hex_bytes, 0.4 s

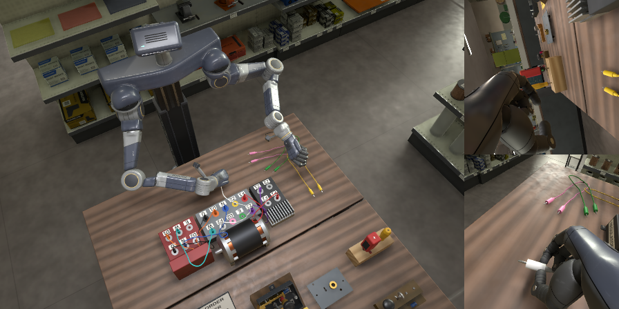R -159 1544 859, -22 91 35, 84 0 54, 1, tips 17 34 106, 18 57 108, 6 44 65, -10 41 58, -21 40 53. L 271 1386 858, 84 53 -11, 12 0 99, 15, tips 17 -26 107, 17 -67 107, 6 -43 74, -10 -40 66, -21 -39 59. Base. Camera 1587, -5 84 54, 100 5 0

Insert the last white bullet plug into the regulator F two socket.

9B88102FA7E9554860FFF8078207EB7FF7DD7EE80080D7F47F481A7F47FB80D7EF800800800800800800D82800800800800800800800800800800800800800800800800800800
